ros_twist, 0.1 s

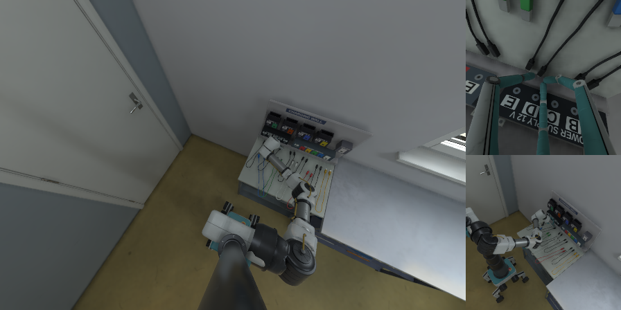R 757 -49 798, 55 -16 -82, 28 96 0, 14, tips 0 -27 200, 6 3 199, -6 3 200. Base. Camera 39 21 1932, 38 18 -91, 41 -91 0

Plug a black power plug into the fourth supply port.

twist: {linear: {x: -0.006, y: 0.000, z: -0.059}, angular: {x: 0.01, y: 0.01, z: 0.04}}
gripper: {position: 0.014}
thumb: {thumb_x: 0.000, thumb_y: 0.000, thumb_z: 0.000}
index: {index_x: 0.000, index_y: 0.000, index_z: 0.000}
middle: {middle_x: 0.000, middle_y: 0.000, middle_z: 0.000}
cmd_vel: {linear: {x: 0.000, y: 0.000}, angular: {z: 0.00}}
